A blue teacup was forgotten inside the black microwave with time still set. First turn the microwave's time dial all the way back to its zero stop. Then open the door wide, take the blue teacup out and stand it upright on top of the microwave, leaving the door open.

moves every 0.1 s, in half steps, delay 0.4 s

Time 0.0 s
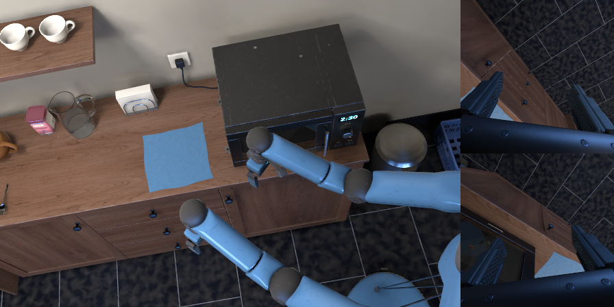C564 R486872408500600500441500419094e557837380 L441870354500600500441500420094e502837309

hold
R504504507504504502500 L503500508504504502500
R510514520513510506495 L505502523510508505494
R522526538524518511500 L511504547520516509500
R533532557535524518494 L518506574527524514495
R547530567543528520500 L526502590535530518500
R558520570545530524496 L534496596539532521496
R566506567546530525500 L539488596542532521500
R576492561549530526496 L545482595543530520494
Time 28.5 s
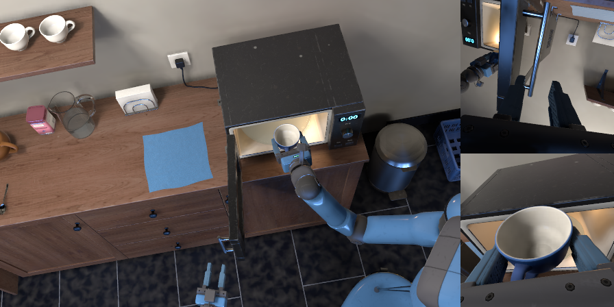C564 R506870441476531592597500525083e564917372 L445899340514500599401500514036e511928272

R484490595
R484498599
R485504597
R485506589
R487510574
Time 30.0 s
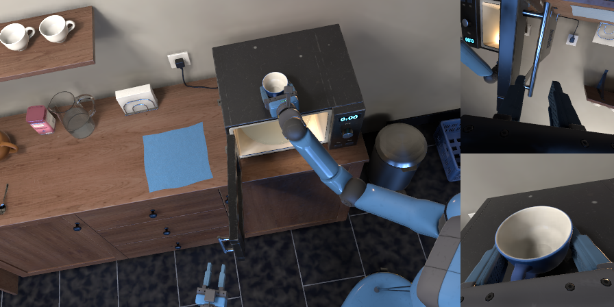C564 R498863487476531592597500525083e561898398 L445899340514500599401500514036e511928272

hold
hold
hold
R502500499500500500511
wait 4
R500498500
R501498497
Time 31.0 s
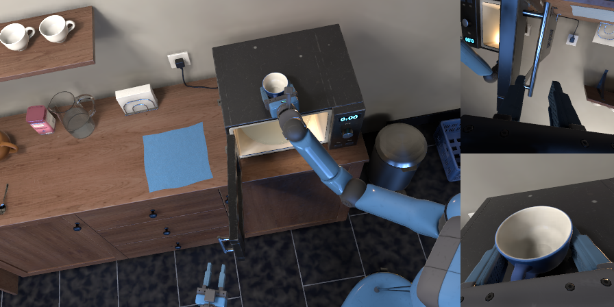C564 R499863487476530592597500525083e561898398 L445899340514500599401500514036e511928272

R503500489
R507502477
R510500463
R511496450
R513492442
R516490436
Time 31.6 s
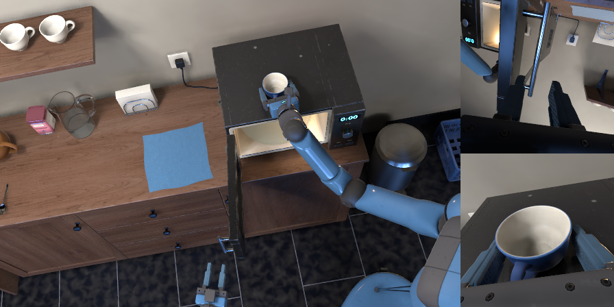C564 R499863486476531592597500525094e561899398 L445899340514500599401500514036e511928272

R519484429
R520482426
R521480428
R516482436
R511488453
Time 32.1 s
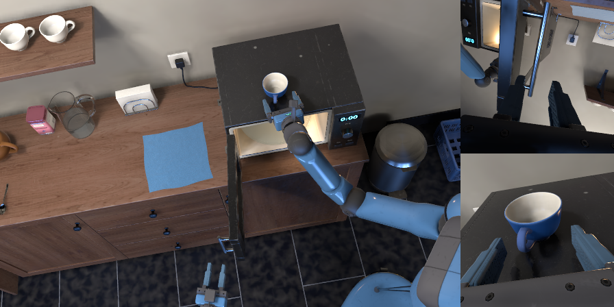C564 R502862472475530592597500526094e561905391 L445899340514500599401500514036e511928272

R508492471
hold
hold
hold
hold
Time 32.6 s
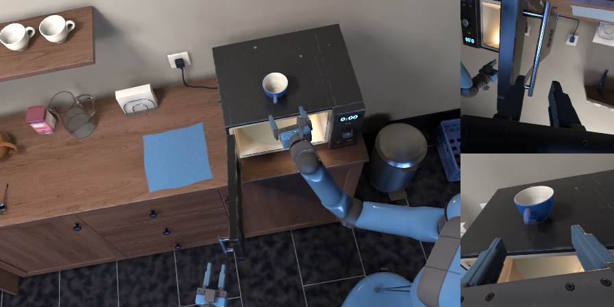C564 R507857454475530592597500526094e559908383 L445899340514500599401500514036e511928272

hold
hold
hold
hold
hold
